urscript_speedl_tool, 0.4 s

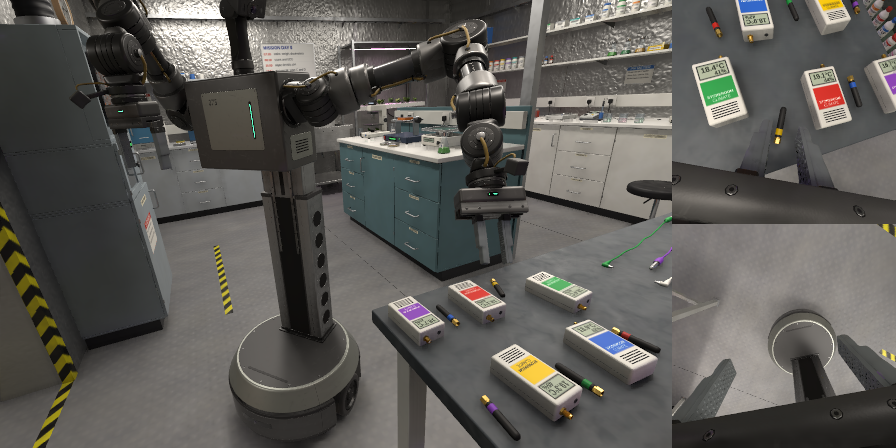R -415 99 707, 0 100 0, -89 0 45, 110. L 258 273 509, -5 82 -57, -100 0 8, 26. Camera 1223, -2 35 93, 100 7 0

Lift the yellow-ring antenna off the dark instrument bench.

speedl(in_tool([0.000, 0.000, 0.000, 0.00, 0.00, 0.00]), a=5) # right
rq_move(0) # right
speedl(in_tool([-0.004, 0.000, 0.007, 0.00, 0.00, 0.00]), a=5) # left
rq_move(195) # left
